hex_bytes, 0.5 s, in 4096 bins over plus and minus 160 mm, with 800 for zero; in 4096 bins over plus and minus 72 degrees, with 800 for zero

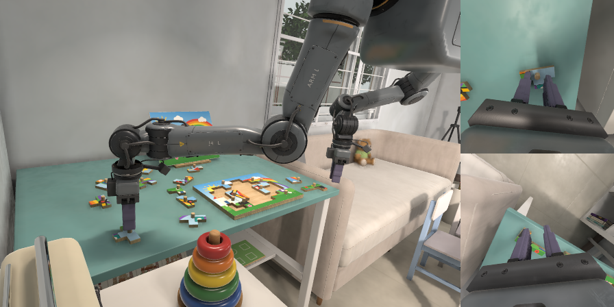R 434 336 949, 0 100 0, -16 0 -99, 28. L -227 366 589, 0 100 0, 34 0 -94, 28. Base. Camera 408, 2 27 96, 100 -8 0

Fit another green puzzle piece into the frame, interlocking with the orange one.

800800800800800800B4D8077FF8DC80180280FFFF800800800
